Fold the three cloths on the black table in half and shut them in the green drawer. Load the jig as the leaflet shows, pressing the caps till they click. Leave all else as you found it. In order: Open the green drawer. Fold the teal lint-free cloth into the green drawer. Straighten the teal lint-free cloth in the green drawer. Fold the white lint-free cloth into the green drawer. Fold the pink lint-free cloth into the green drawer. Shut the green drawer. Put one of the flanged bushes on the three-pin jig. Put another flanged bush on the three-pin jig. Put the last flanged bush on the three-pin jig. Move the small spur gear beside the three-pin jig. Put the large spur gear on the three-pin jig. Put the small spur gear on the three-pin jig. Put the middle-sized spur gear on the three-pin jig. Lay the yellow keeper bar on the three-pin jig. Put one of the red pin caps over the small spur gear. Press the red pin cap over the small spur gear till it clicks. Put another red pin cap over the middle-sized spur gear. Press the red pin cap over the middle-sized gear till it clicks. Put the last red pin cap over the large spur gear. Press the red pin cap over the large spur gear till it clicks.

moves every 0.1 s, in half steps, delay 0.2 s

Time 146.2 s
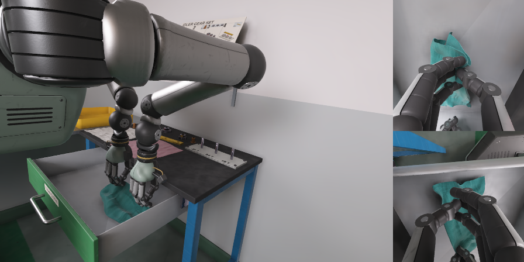C515 R470600395500600500437500423000t500496643i523496644m500507649r477494644e528490372 L439600423500600500563500577000t500506645i523502644m500489648r477504644e401493473

R498468497t500501499r500504501 L496470495
R496468495t500499500i500502501m500495498r500503501e500472497 L496468495e500472497
R496468495t500499500 L498468497
R496468495t500501500i500501500m500494497r500501500 L498468497
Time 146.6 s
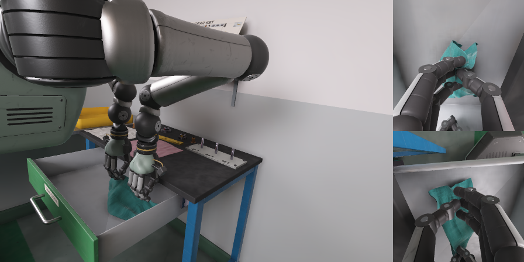C515 R470594395500600500436500423000t500495644i523502646m500508649r477502646e528485371 L439594422500600500563500577000t500506645i523502644m500489648r477504644e400489473

R498470497 L496468495
R496470498t500501500m500495498 L498468494
R498468497t500501499 L498470497
R498468497 L498470497
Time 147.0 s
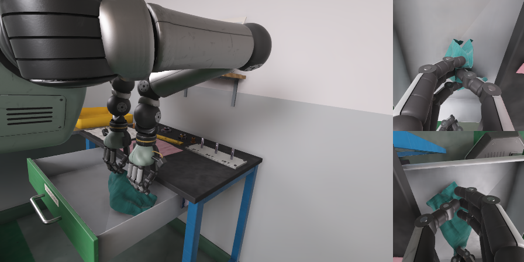C515 R469587394500600500436500423000t500494644i523503646m500507648r477503646e528480370 L438587421500600500564500577000t500506645i523502644m500489648r477504644e400483473

R498472497 L496472495
R498476497 L496474495
R498480497m500496498 L498480497501500502500
R499486498 L499486498
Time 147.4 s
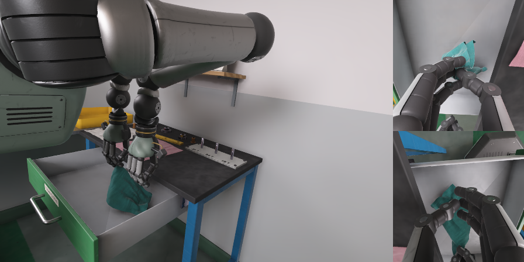C515 R469581394500600500436500423000t500494644i523503646m500507648r477503646e528475369 L438581421500600500564500577000t500505645i523502644m500489648r477504644e399479473

hold
R499498498
R499498498
Rt500501500 L500498497
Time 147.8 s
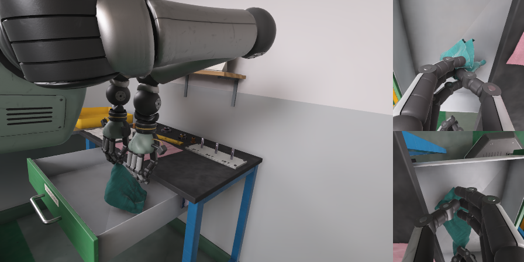C515 R469578394500600500436500423000t500494644i523503646m500508648r477503646e528473368 L438578420499600500563500577000t500505645i523502644m500489648r477504644e399476473

Rt500500499
Rt500500499
hold
Rt500501500
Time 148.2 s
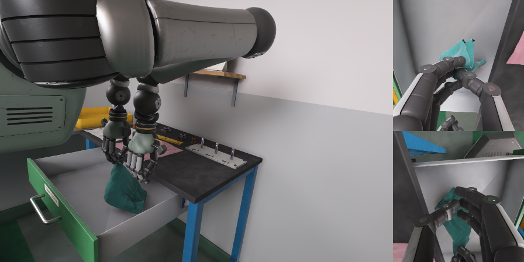C515 R469578394500600500436500423000t500494643i523503646m500507648r477503646e528473368 L438578420499600500564500577000t500505645i523502644m500489648r477504644e399476472

hold
hold
R496500498t500501500 L494502495
R493502500t500494501i500507501m500504499r500507501 L487504490498500501500
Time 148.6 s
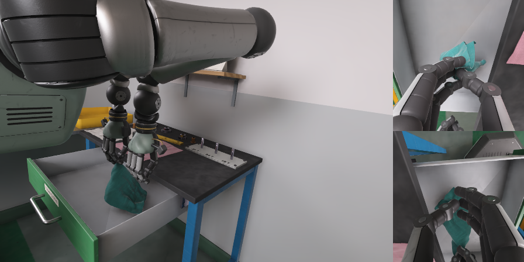C515 R469578394500600500436500423000t500493643i523503646m500507648r477503646e528473368 L438578420499600500564500577000t500505645i523502644m500489648r477504644e399476472

R490504503t500481502i500518501m500511499r500518502 L479508486495500504500
R486504505t500478501i500522501m500525500r500522501 L474510482494500505500
R482506506t500476500i500524500m500521499r500524500 L470514480494500505500
R482506506i500517500m500517500 L469516478494500505500
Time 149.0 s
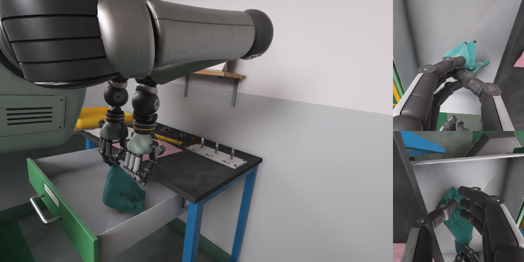C515 R467579395500600500436500423010t500485645i523512647m500513647r477512647e527474369 L435580418497600498563503577000t500505645i523502644m500489648r477504644e398478473

R482506506t500491500m500508499 L468518481492500506500
R480506507t500496500r500505500 L470518483492500506500
R482506509r500502500e485502516 L471518484492500506500e488514507
R483506508 L476518488494500505500
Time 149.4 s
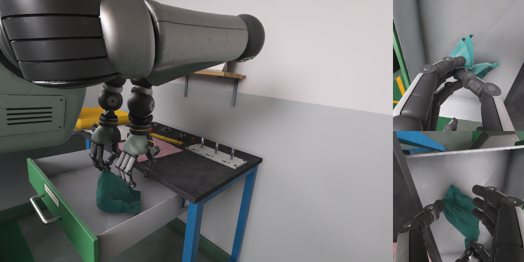C515 R463581396500600500436500423048t500466645i523532647m500532647r477532647e524475373 L428584414493599492563510577000t500505645i523502644m500489648r477504644e396482474

R483506508 L478518491494500505500
R482506509 L479518496495500504500
R482504509 L477520500497500502500
R483504508 L475522504
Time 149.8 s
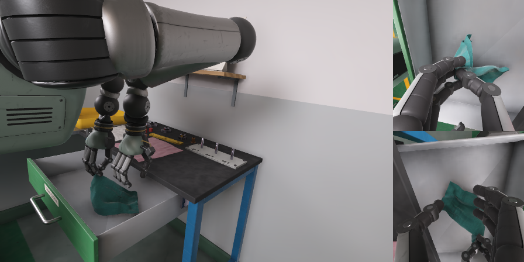C515 R460582399500600500436500423050t500466645i523533647m500533647r477533647e521476377 L423588412490599487563517576000t500505645i523502644m500489648r477504644e394486475

R484506509 L472522509498500501500
R484506509 L471522512498500501500
R483504510 L470522517498500501500
R482504509 L472522519498500501500
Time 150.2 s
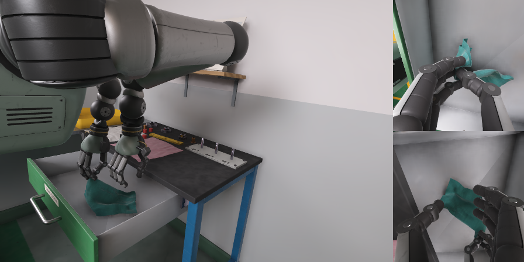C515 R456584401500600500436500423050t500466645i523533647m500533647r477533647e518477380 L417593414489598485562518576000t500505645i523502644m500489648r477504644e389490477

R483504508 L473522520
R484504509 L474522519498500501500
R484504509 L478520521500500500500
R484506509 L480518523
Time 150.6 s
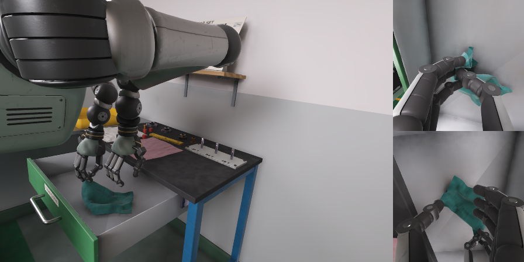C515 R452585403500600500436500423050t500466645i523533647m500533647r477533647e514479384 L411598418488598484562520576000t500505645i523502644m500489648r477504644e379493478

R484504509 L480516523502500499500
R484504509 L482518523503500498500
R484504509 L484518525503500498500e455524496
R484504509 L484516525503500498500
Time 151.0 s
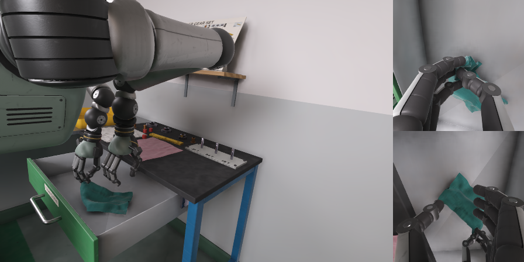C515 R449586406500600500437500423050t500466645i523533647m500533647r477533647e511480386 L406603424488598485562519576000t500505645i523502644m500489648r477504644e370496479

R483504510 L480516527505500496500
R484504512 L483516528
R486504511 L483514528503500498500
R486502511 L486512528503500498500e458508494
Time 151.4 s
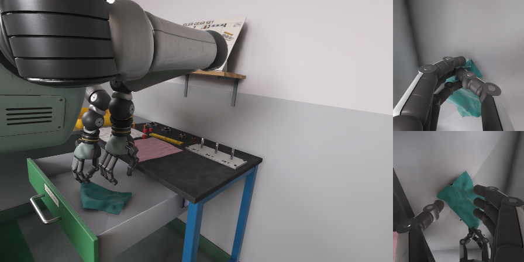C515 R445587409500600500436500423050t500466645i523533647m500533647r477533647e507482389 L402607430491599487563516576000t500505645i523502644m500489648r477504644e360499478

R484502509 L486512528505500496500e457514489
R486504511 L486510528506500495500e454512489
R487504510 L489508528508500494500e463504490
R489502508 L491506524506500495500
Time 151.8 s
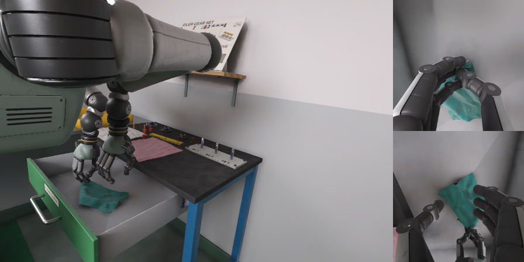C515 R442588412500600500436500423050t500466645i523533647m500533647r477533647e504483391 L399610437493599490563512577000t500505645i523502644m500489648r477504644e351501476

R490500507 L494502519505500496500
R495500504e491496504 L497502512
R498500501
hold
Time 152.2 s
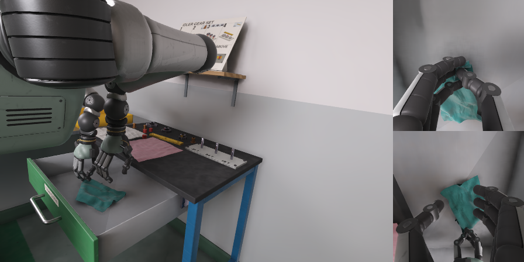C515 R439589414500600500436500423050t500466645i523533647m500533647r477533647e501484393 L397611442496600494563507577000t500505645i523502644m500489648r477504644e344501474

L500498497
hold
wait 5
R495502504498498501500t500501500i500499500
R490508510498496501500t500504500i500497500m500498500r500498500
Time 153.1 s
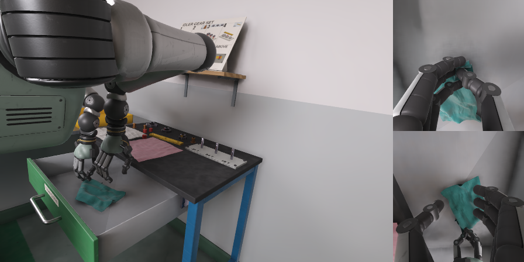C515 R439589414500600500436500423050t500466645i523533647m500533647r477533647e501483393 L397612443496600494563507577000t500505645i523502644m500489648r477504644e344501474

R485514516500494500500t500501500i500498500m500499500 L502498499
R480520523500490500500t500503500m500498500
R478526527498488501500t500499500 L500498497
R480530527498488501500t500499500
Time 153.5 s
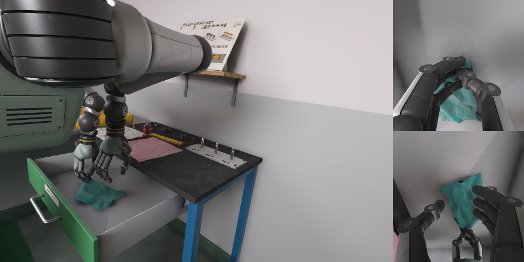C515 R437592418500600499439499420048t500467645i523531647m500533647r477531647e498485395 L397612443496600494563507577000t500505645i523502644m500489648r477504644e344501474

R484534525498486501500t500499500
R484534519500486503500
R491534514501486502500
R494536509500488500500
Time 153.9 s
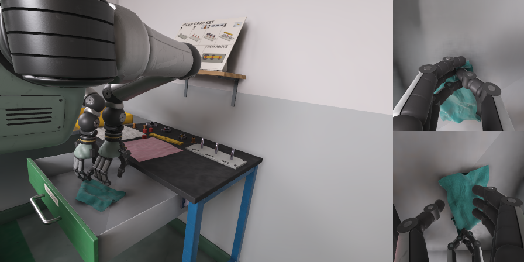C515 R432599424499600497448497415047t500467645i523531647m500532647r477531647e491489398 L397612443496600494563507577000t500505645i523502644m500489648r477504644e344501474

R498538504500492500500e491536502
R500538500e499546498
R503538500e505552494
R503536500e502554493
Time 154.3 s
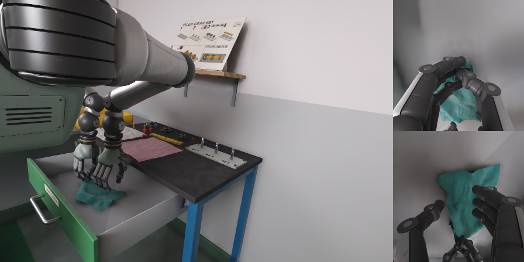C515 R431607426499600497455497411047t500467645i523531647m500532647r477531647e488495399 L397612443496600494563507577000t500505645i523502644m500489648r477504644e344501474

R502528499e502546493
R502516499e505526494
Re500516497
R500500500
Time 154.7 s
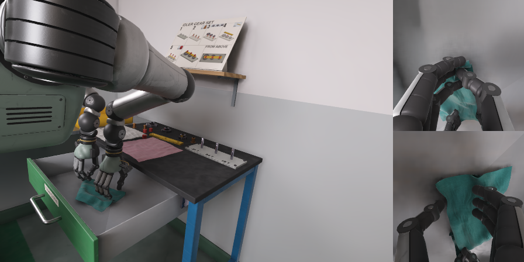C515 R432614426499600497454497411047t500467645i523531647m500532647r477531647e489506398 L397612443496600494563507577000t500505645i523502644m500489648r477504644e344501474

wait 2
R500498497
R500500497
R500502497
R500504497
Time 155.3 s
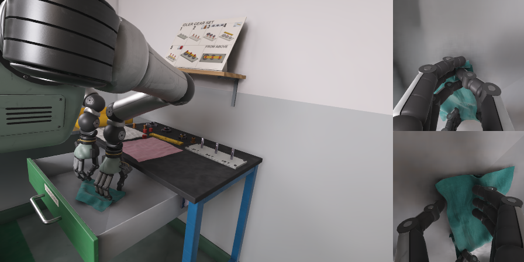C515 R432615426499600497455497411047t500467645i523531647m500532647r477531647e489508397 L397612443496600494563507577000t500505645i523502644m500489648r477504644e344501474

hold
R500502497
R500502497
R500504497
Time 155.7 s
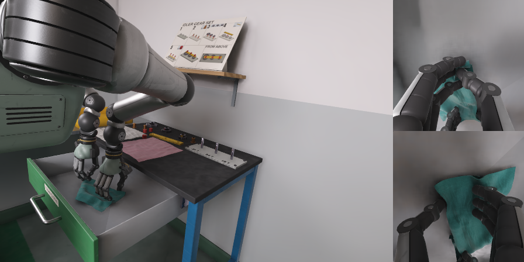C515 R432616426499600497454497411047t500467645i523531647m500532647r477531647e489508397 L397612443496600494563507577000t500505645i523502644m500489648r477504644e344501474

hold
R499504498
hold
hold
R500502497m500499500
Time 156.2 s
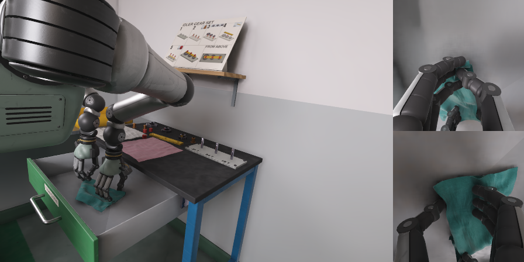C515 R432617426499600497454497411047t500467645i523531647m500531647r477531647e489509397 L397612443496600494563507577000t500505645i523502644m500489648r477504644e344501474

hold
hold
Ri500501500
Rt500500501
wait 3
R500502497503498500500
hold
R500502497500500500500
Rt500504500i500496500m500496500r500496500
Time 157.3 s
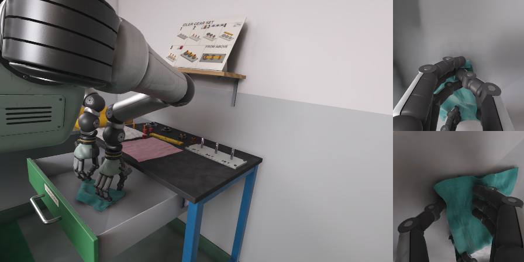C515 R432617426499600499455499411046t500468645i523531647m500531647r477531647e489509397 L397612443496600494563507577000t500505645i523502644m500489648r477504644e344501474

Rt500506500i500495500m500495500r500495500
Rm500495500r500495500
Rt500506499i500495500m500495500r500495500
Rt500506499i500495500m500495500r500495500
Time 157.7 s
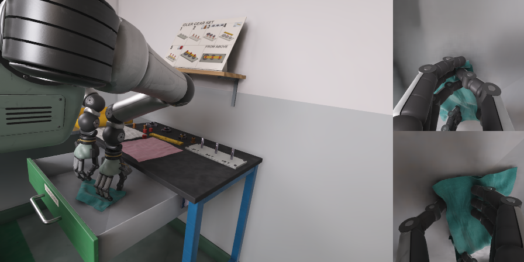C515 R432617426499600499455499411040t500470645i523528647m500528647r477528647e489509397 L397612443496600494563507577000t500505645i523502644m500489648r477504644e344501474

Rt500506500i500495500m500495500r500495500
Rt500505500i500495500m500495500r500495500
Rt500505500i500496500m500495500r500495500
R502504499t500505500i500496500m500495500r500495500
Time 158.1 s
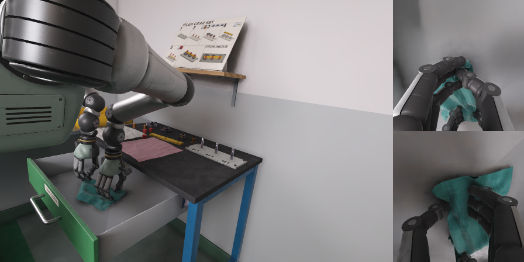C515 R432617426499600498455498411030t500476645i523523646m500523646r477523647e489509397 L397612443496600494563507577000t500505645i523502644m500489648r477504644e344501474

Rt500505500i500496500m500495500r500495500
R500502497t500505500i500496500m500495500r500495500
Rt500505500i500496500m500495500r500495500
Rt500505500i500496500m500495500r500495500
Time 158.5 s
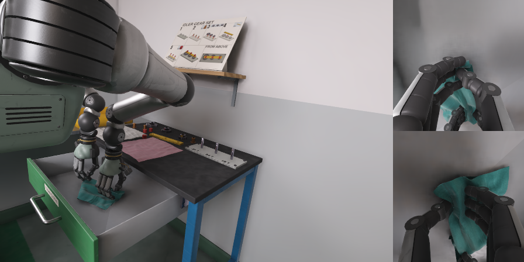C515 R432617426499600499455498411020t500480645i523518646m500517646r477517646e489509397 L397612443496600494563507577000t500505645i523502644m500489648r477504644e344501474

Rt500505500i500496500m500495500r500495500
Rt500505500i500496501m500495500r500495500
Rt500505500i500496501m500495500r500495500
R500504497t500505500i500496500m500495500r500495500
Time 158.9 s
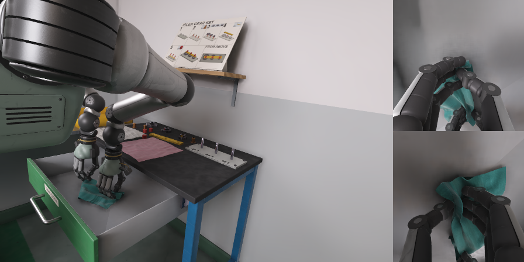C515 R432617426499600499455498411012t500484645i523514646m500513647r477513647e489509397 L397612443496600494563507577000t500505645i523502644m500489648r477504644e344501474

Rt500506500i500495500m500495500r500495500
Rt500506500i500495500m500495500r500495500
R500502497t500506499i500495500m500494500r500495500
Rt500502499i500495500m500499500r500494500
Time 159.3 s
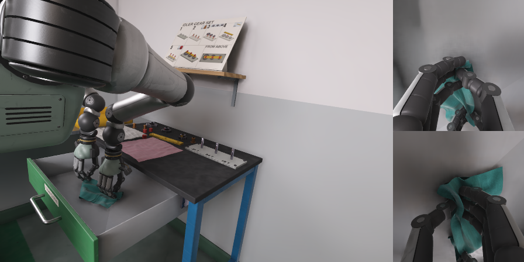C515 R432616426499600499455498411003t500488646i523509647m500508647r477507647e489509397 L397612443496600494563507577000t500505645i523502644m500489648r477504644e344501474

Ri500495500m500499499r500494500
Ri500495500
Rt500505498i500499499m500497499r500498499
Rt500510496i500498498m500494498r500497498
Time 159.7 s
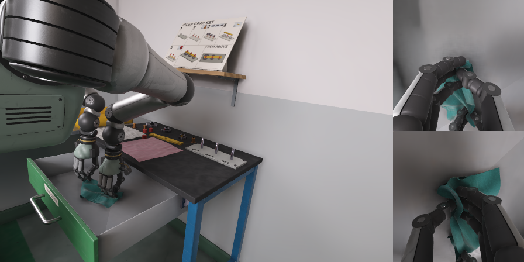C515 R431616426499600499455498411003t500487646i523504647m500508647r477503647e489509397 L397612443496600494563507577000t500505645i523502644m500489648r477504644e344501474

R503502498t500515493i500496497m500492497r500495496
Rt500516493i500495498m500491497r500494497
R502502499i500495498
Rr500495498
hold
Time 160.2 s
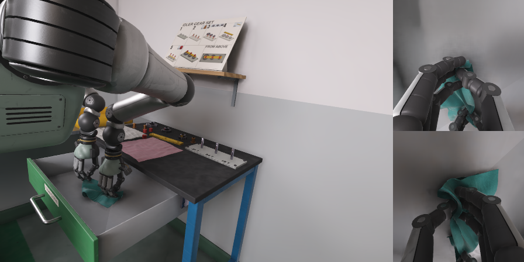C515 R432616426499600499455498411001t500489645i523503646m500508647r477500646e489509397 L397612443496600494563507577000t500505645i523502644m500489648r477504644e344501474

R500504497
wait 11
R500496497 L502492499502500499500
R502488496502502499500 L502484499
R502478496502504499500 L502476499
R502468496502504499500 L502470499503498500500
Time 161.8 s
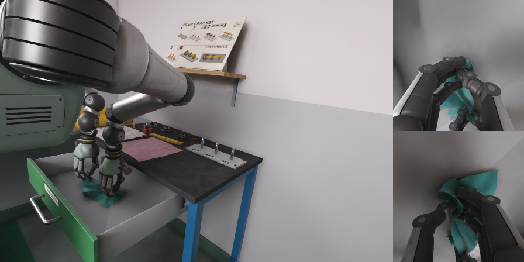C515 R431616426499600499455498411001t500490645i523502645m500509648r477499645e489508397 L397611443496600495563506577000t500505645i523502644m500489648r477504644e344501474

R504462495500504500500 L503466498504498499500
R504460492500506500500 L506464498
R504460492502506499500 L506464498502500499500
R504460492502506499500 L507464500
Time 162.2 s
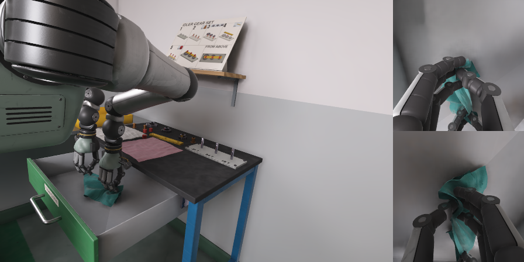C515 R432609426500600499452499412001t500490645i523501645m500509648r477498645e491505397 L398604443497600496563505578000t500505645i523502644m500489648r477504644e343498474

R506464491502506499500 L509466498502500499500
R507464490500506500500 L510466497
R512464489500504500500 L514468495503500500500
R513464488500504500500e512464499 L520468493503500500500
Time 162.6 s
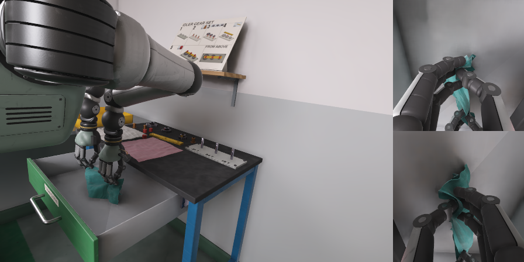C515 R433601424500600500448500415001t500490645i523501645m500509648r477498645e494501397 L400597443498600497563503578000t500505645i523502644m500489648r477504644e342495474

R515464484500506500500e512450496 L523468490502500499500e528480507
R518464481 L524468489502500499500
R523466480500504500500 L528470487
R524468479500506500500e520462487 L531472484502502499500e543478508
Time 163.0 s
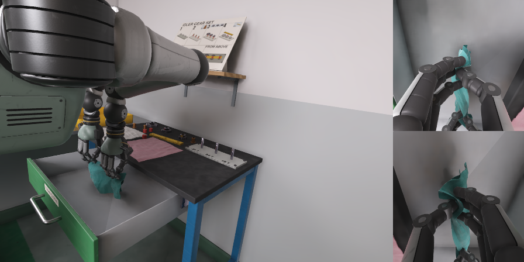C515 R436593422500600500445500417001t500490645i523501645m500509648r477498645e497493395 L404590442499600499563502578000t500505645i523502644m500489648r477504644e346491475

R526468481e518448487 L531474484e545466507
R526470478499504498500e521462484 L528476484e544470505
R528476477499506498500e527478482 L528482484502500499500e542482503
R528480477500504500500 L531486484
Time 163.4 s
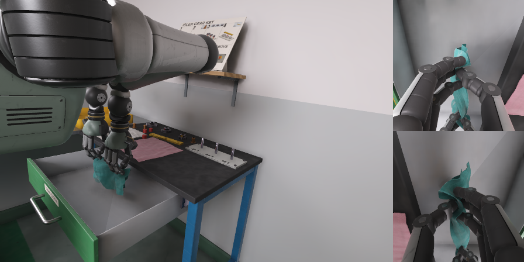C515 R441586418500600501442501418001t500490645i523501645m500509648r477498645e502484393 L410584439500600500564501577000t500505645i523502644m500489648r477504644e355485477

R529484478500504500500 L530488483
R526490478 L528492484
R526492478500502500500 L528494484
R528492477500502500500 L528494481
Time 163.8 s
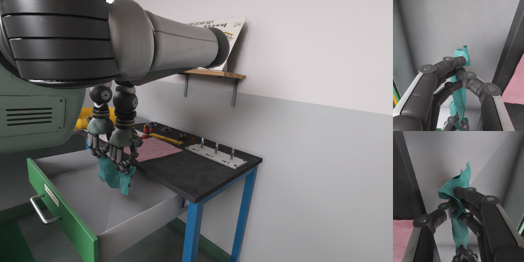C515 R448582413501600500439501421001t500490645i523501645m500509648r477498645e508480388 L417581436500600500563500577000t500505645i523502644m500489648r477504644e365482478

R529494476500502500500 L530494480e549480496
R529494476 L530494480e551468492
R531494474500502500500 L530494480e547476493
R531496474 L529494478
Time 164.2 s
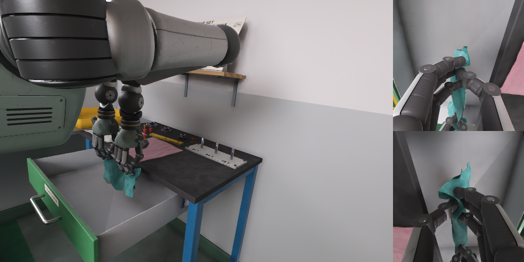C515 R454581409500600500438501421001t500490645i523501645m500509648r477498645e514479384 L424580433500600500564500577000t500505645i523502644m500489648r477504644e375480478

R531496474 L530496477
R532496473500502500500 L530496477
R535496474 L532496476
R535496474 L532496476
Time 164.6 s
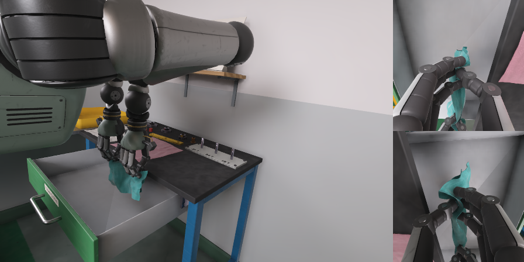C515 R460580404500600500438500422001t500490645i523501645m500509648r477498645e520478378 L431580428500600500564500577000t500505645i523502644m500489648r477504644e385476476

R532498473 L529498478
R528498477500502500500 L524498479
R521498482 L518498484
R515498486 L511500492
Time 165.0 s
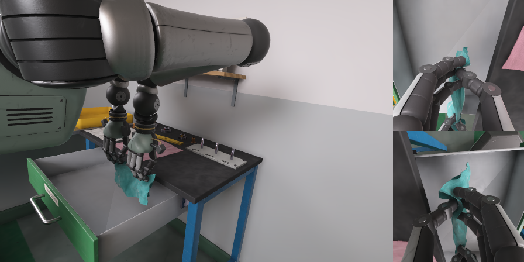C515 R468580398500600501437500422001t500490645i523501645m500509648r477498645e527478371 L438579423500600500564500577000t500505645i523502644m500489648r477504644e395476474

Re501494494 L505500496
R503500498499500498500
hold
R499498498
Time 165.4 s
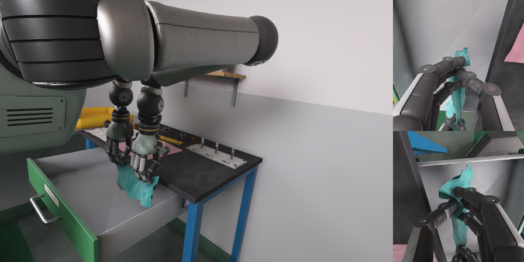C515 R471580396500600500436500423001t500490645i523501645m500509648r477498645e530477367 L440579421500600500564500577000t500505645i523502644m500489648r477503644e399477472

hold
L497498500503500500500
hold
hold
